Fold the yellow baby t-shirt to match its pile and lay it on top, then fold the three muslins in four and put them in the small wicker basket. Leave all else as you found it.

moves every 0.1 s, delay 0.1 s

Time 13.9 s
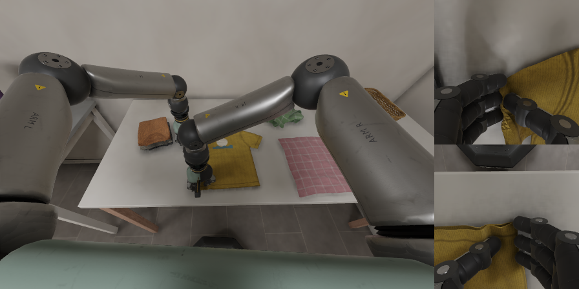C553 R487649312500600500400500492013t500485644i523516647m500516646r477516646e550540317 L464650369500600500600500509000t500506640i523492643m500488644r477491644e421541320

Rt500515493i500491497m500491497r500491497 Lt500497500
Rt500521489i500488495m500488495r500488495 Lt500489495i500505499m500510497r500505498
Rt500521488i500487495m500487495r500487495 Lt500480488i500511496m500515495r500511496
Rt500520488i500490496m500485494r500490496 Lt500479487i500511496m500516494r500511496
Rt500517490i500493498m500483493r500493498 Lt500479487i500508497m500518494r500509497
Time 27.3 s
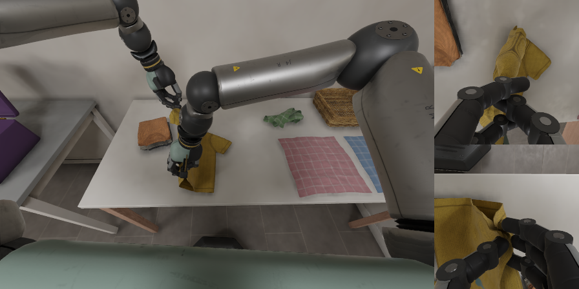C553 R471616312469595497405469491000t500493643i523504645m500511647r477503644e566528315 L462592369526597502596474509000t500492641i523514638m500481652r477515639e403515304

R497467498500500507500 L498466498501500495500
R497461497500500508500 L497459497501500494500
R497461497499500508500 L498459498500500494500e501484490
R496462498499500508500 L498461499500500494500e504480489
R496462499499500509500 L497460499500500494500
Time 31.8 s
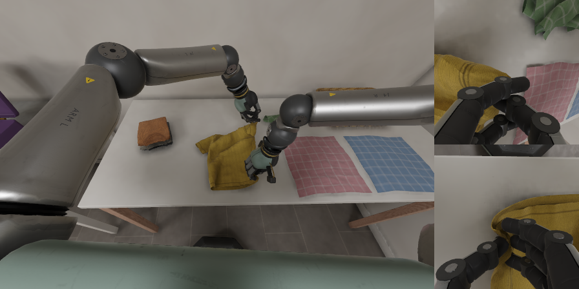C553 R540637318490599499401490491000t500494643i523504645m500511647r477503644e613540299 L545618376549587504586450508000t500492641i523514638m500481652r477515639e454538321

R512512500 L514513500
L503503499
hold
R498499499
hold
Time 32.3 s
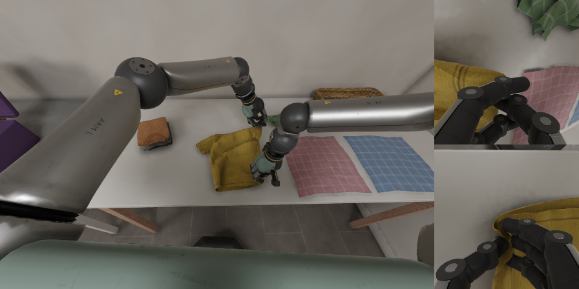C553 R546643319495600500401495491000t500493643i523504645m500511647r477503644e614542299 L551625377549587504586450508000t500493641i523514638m500481652r477515639e462543320

hold
R499499499 L499499499
R498499499 L497499500
hold
L498499499
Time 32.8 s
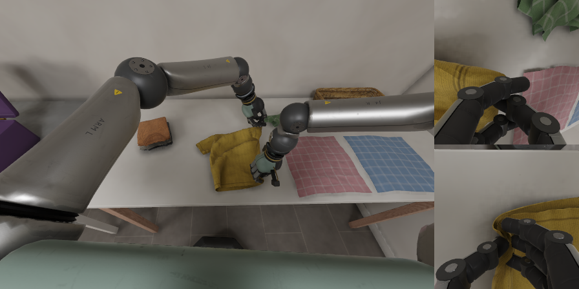C553 R546643319495600500401495491000t500493643i523504645m500511647r477503644e614542299 L551625377549587504586450508000t500492641i523514638m500481652r477515639e462543320

hold
hold
hold
hold
R502501499500500499500 L504508499502500498500t500484488i500498502m500535486r500498501
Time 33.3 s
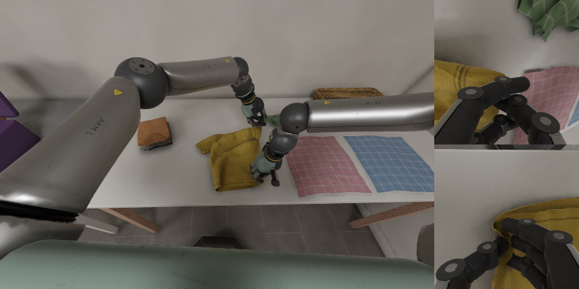C553 R546643319495600500401495491000t500493643i523504645m500511647r477503644e614542299 L551625377550587504586450508000t500493641i523514638m500481652r477515639e462543320

R505502499500500498500 L510517499503500497500t500489491i500496503m500532487r500495502
R507503500 L514520499504500497500t500491493i500495503m500530488r500494503
R508502500500500498500 L513519501504500498500t500493495i500495503m500528489r500494503
R508502499 L513520500504500498500t500494496i500496503m500527490r500496503
R507502499500500498500 L513519500504500497500t500495496i500497502m500526490r500497502
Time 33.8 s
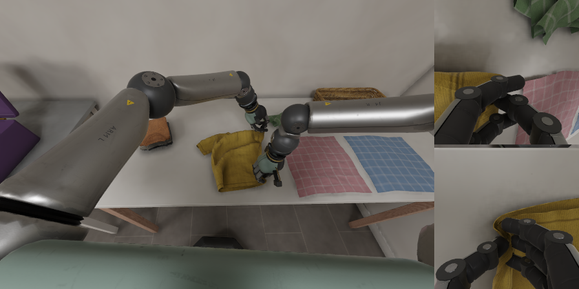C553 R550645319497600500400497491000t500493643i523504645m500511647r477503644e614543298 L558634378553584509584447505000t500494642i523509642m500482652r477509642e465550320

R506502499500500498500 L512520500504500497500t500495497i500497501m500525490
R505502499501500498500 L512518500504500497500m500524491r500498501
R504501499t500499499i500505501m500498498r500506501 L507511500t500502499i500491502m500515493r500491502
Rt500487502i500516502m500509500r500516503 Lt500521503i500482503m500500495r500482503
Rt500478502i500520502m500516500r500521502 Lt500531502i500470503m500488495r500470503
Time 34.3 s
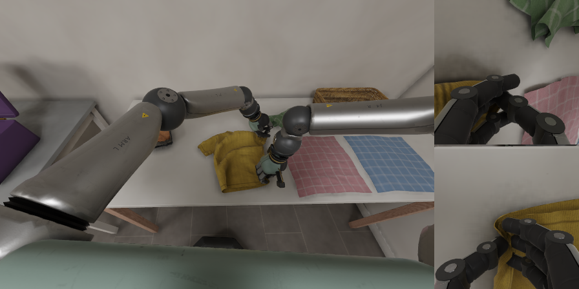C553 R553646319500600501400500491001t500493643i523506645m500511647r477506644e615543298 L564643379556582514582443502000t500498643i523503644m500488650r477503644e470558318

Rt500479502i500519501m500516500r500519501 L498498498i500476501m500484497r500476501
Rr500512500 Lt500520501i500481501m500487499r500481501
Lm500493500
Ri500503500
hold
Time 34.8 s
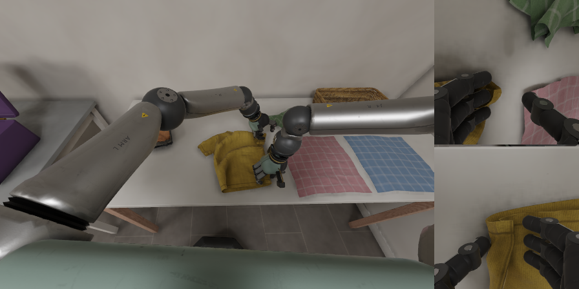C553 R553646319500600501400500491039t500471645i523527646m500527646r477527646e615543298 L564643378556582514582443502037t500528645i523474647m500473647r477474647e470558318

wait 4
R499498499 L499498499
L499497499
R499498499
R499498499 L498497498
R499497499
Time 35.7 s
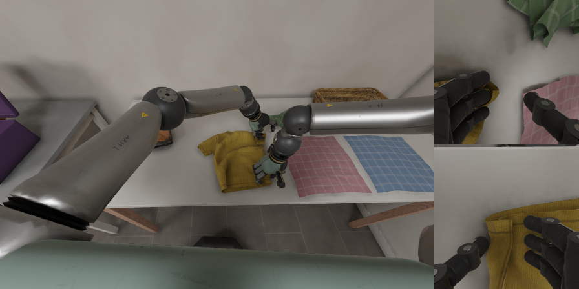C553 R553646319500600501400500491040t500470645i523528646m500528646r477528646e615543298 L564642378556582514582443502039t500529645i523472647m500473647r477473647e470558318

R499496499500499500500 L496496499
R503489499500496500500e501491497 L485489497498496504500
R507481500500492500500 L473480496495491508500
R508477500500490500500 L466475496494489510500
R508477499500489499500 L465476495494489511500
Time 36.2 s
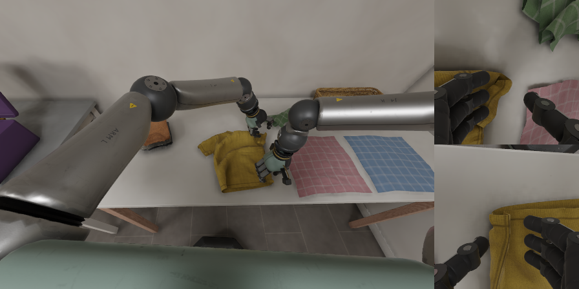C553 R555640319500600501401500483040t500470645i523528646m500528646r477528646e617539296 L556636378549586514586450512039t500529645i523472647m500472647r477473647e465552320

R509477499500489499500 L466477495494489511500
R508478500500490500500e504483491 L467477496494490510500
R508478500500490500500e503477490 L466477496494490511500
R508478500500490500500e503481490 L466477495494489511500
R508477500500490500500e505486489 L466477496494489511500
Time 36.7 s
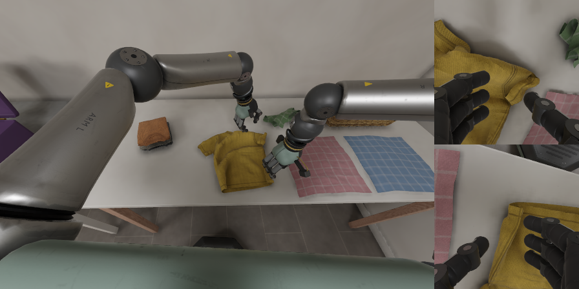C553 R560628319500600501407500464040t500470645i523528646m500528646r477528646e621530290 L537625376527595512589470534039t500529645i523472647m500472647r477473647e461539320

R507479499500490499500e503486491 L469479496494490510500
R505486499500494499500e500489495 L480486497496494506500
hold
R499499500500500500500
L499500499
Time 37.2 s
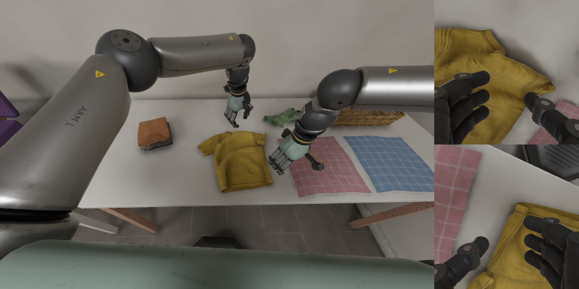C553 R563621320500600500411500454040t500470645i523528646m500528646r477528646e623524286 L527618375516598508587482546039t500529645i523472647m500472647r477473647e461532319

Lt500501500i500499500m500499500r500499500
Lt500507502i500489502m500493502r500489502
Lt500522504i500467503m500478504r500467503
Lt500537502i500441491m500464502r500441492
Lt500537499i500444486m500462498r500444486
Lt500529496i500462484m500473496r500462484
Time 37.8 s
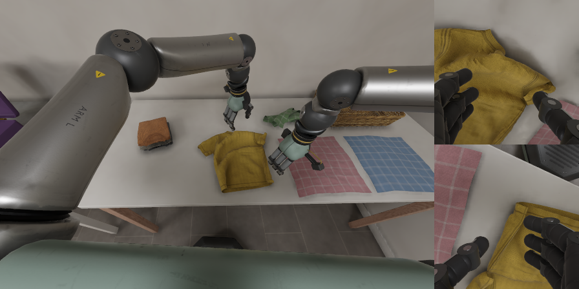C553 R563621320500600500411500454040t500470645i523528646m500528646r477528646e623524285 L527618375516598508587482546076t500546649i523442650m500453651r477442650e461532319

Lt500518495r500484491
Li500493494r500488491
Lt500504498i500494495
Ri500501500r500501500 Li500493494r500494495
Rt500493502i500510502m500507502r500512503 Lt500501500
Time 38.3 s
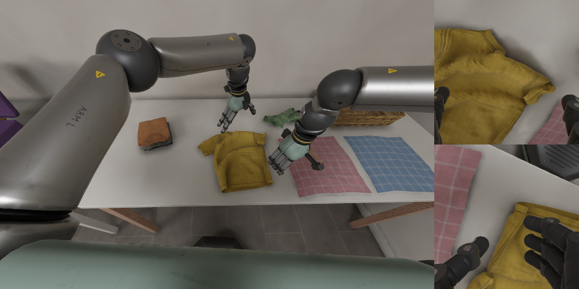C553 R563621320500600500411500454040t500470645i523528646m500528646r477528646e623524285 L527618375516598508587482546126t500575645i523406636m500426647r477400631e461532319

Rt500478505i500531503m500522504r500535502
Rt500463502i500560491m500536502r500553495
Rt500464499i500556486m500538498r500555486
Rt500470495i500539485m500527496r500542481
Ri500517490
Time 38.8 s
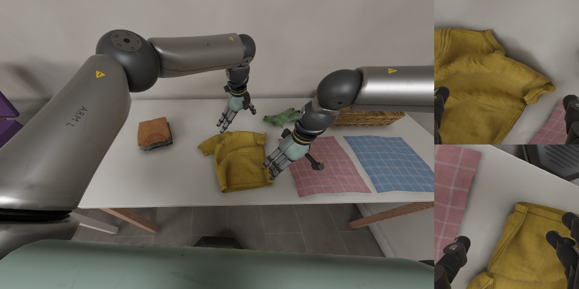C553 R563621320500600500411500454101t500441649i523579644m500560650r477577645e623524285 L527618375516598508587482546126t500576645i523404635m500426647r477397629e461532319

Ri500510493r500513490
Rt500496499i500508494r500505496
R499499499500499500500t500501500m500499500r500503498 L498500497500499500500t500498500i500493494m500502500
R498501499500496500500t500505500m500495500 L496501490499495501500t500495500m500505500
R497502499500492500500t500509500m500491500 L493503483499490501500t500492500m500508500
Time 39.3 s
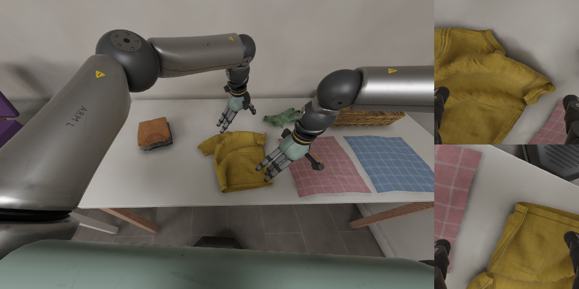C553 R563621320500600500412500453126t500425645i523602630m500574647r477602630e623524285 L526618375515598508587483546126t500575645i523404635m500427647r477397629e461532319

R496502499500490500500t500510500m500490500 L492504479499488501500t500490500m500510500
R496502499500490500500t500510500m500490500 L491504479498488500500t500490499m500510499
R496503499500490500500t500508500m500490500 L492504480498489500500t500491499m500510499
R496503499500490500500t500507499m500489499 L492504480498489501500t500493499m500510499
R497503499500490500500t500506499m500489499 L493503479498488501500t500494500m500510500e493497500
